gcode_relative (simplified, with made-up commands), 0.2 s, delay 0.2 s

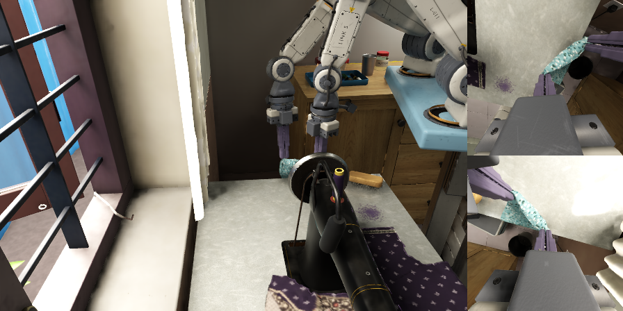R 679 150 855, -10 19 -98, 90 43 0, 1. L 578 182 855, 0 0 -100, 62 -78 0, 1. Camera 607 1004 1349, 22 -84 -50, -97 -23 -4

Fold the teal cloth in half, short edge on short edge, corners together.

T1 G91 G1 X7.5 Y18.6 Z-1.0 A0.2 B0.0 C-4.7 S0.0
T2 G91 G1 X11.9 Y26.2 Z-1.4 A0.4 B-0.3 C-4.9 S0.0
